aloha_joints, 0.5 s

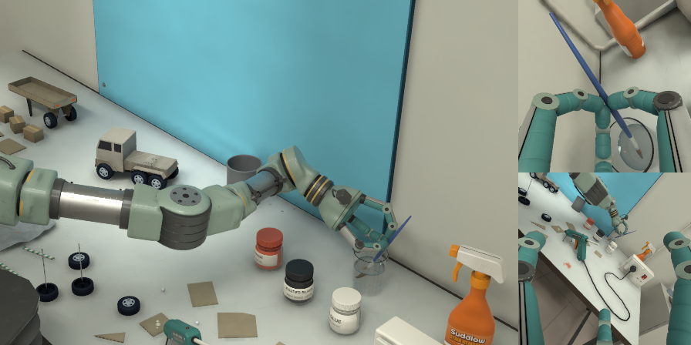R joints 31 50 -19 117 141 -64 49, 438 -124 959, 13 99 -7, 98 -12 16, 142, tips 0 -82 147, 71 41 147, -71 41 147. L joints 81 11 89 59 136 97 141, 728 526 882, 90 -18 -40, -27 -95 -18, 4, tips 0 13 133, 7 -6 132, -6 -6 133. Torso joints 222. Camera 870 -841 1802, -25 83 -50, 95 30 3
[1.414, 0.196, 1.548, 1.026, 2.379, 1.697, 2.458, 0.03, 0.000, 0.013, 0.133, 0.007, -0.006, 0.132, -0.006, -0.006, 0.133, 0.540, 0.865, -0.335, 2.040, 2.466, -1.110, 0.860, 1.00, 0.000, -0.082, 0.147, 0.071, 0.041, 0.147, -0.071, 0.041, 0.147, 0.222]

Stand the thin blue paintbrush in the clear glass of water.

[1.394, 0.204, 1.550, 1.008, 2.406, 1.687, 2.463, 0.00, 0.000, 0.006, 0.128, 0.007, -0.001, 0.131, -0.005, 0.000, 0.130, 0.543, 0.866, -0.335, 2.041, 2.466, -1.109, 0.863, 1.00, 0.000, -0.082, 0.147, 0.071, 0.041, 0.147, -0.071, 0.041, 0.147, 0.220]
